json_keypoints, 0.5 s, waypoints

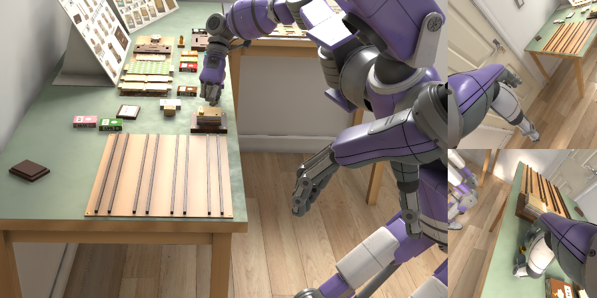R 203 -623 -5, 0 0 -100, 57 82 0, 14, tips 17 26 106, 17 67 107, 6 43 74, -10 41 66. L 421 340 323, 0 -1 -100, -67 75 0, 96, tips 15 12 123, 21 -106 124, 4 -106 125, -13 -107 122. Base. Camera 759 738 676, -35 -80 -49, -93 38 4
{"right": {"points": [202.8, -622.4, 114.6, 193.2, -636.5, -5.4, 212.7, -608.7, -5.4], "thumb": [16.9, 26.3, 105.8], "index": [17.3, 67.0, 107.2], "middle": [6.2, 43.5, 73.6], "ring": [-9.8, 40.8, 65.6]}, "left": {"points": [421.2, 341.1, 442.6, 381.9, 383.2, 322.4, 459.3, 296.8, 322.8], "thumb": [15.1, 12.0, 123.1], "index": [21.1, -105.7, 124.2], "middle": [4.0, -106.2, 125.3], "ring": [-12.5, -106.9, 121.5]}, "base": [0.0, 0.0, 0.000]}

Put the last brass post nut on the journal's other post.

{"right": {"points": [202.8, -622.4, 113.2, 195.0, -634.0, -6.8, 211.1, -611.2, -6.8], "thumb": [16.9, 30.1, 106.1], "index": [17.6, 60.9, 107.9], "middle": [6.2, 43.2, 73.8], "ring": [-9.8, 40.5, 66.2]}, "left": {"points": [421.2, 341.2, 442.5, 381.9, 383.3, 322.3, 459.2, 296.9, 322.7]}}
